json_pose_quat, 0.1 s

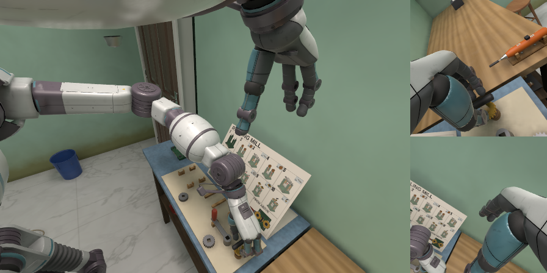R 578 -381 566, 0 0 -100, 100 0 0, 119, tips 21 -14 152, 30 130 154, 6 130 155. L 572 -372 100, 0 0 -100, 3 100 0, 29, tips 21 -34 153, 34 -83 155, 9 -83 155. Camera 311 -566 721, 46 70 -56, 83 -55 -1
{"right": {"position": [0.578, -0.381, 0.566], "rotation": [0.002, 0.707, 0.707, 0.000], "gripper": 0.119, "thumb": [0.021, -0.014, 0.152], "index": [0.030, 0.130, 0.154], "middle": [0.006, 0.130, 0.155]}, "left": {"position": [0.572, -0.372, 0.100], "rotation": [0.002, 0.016, 1.000, -0.002], "gripper": 0.029, "thumb": [0.021, -0.034, 0.153], "index": [0.034, -0.083, 0.155], "middle": [0.009, -0.083, 0.155]}}

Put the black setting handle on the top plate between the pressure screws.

{"left": {"gripper": 0.021, "thumb": [0.021, -0.039, 0.153], "index": [0.034, -0.079, 0.155], "middle": [0.009, -0.078, 0.155]}}
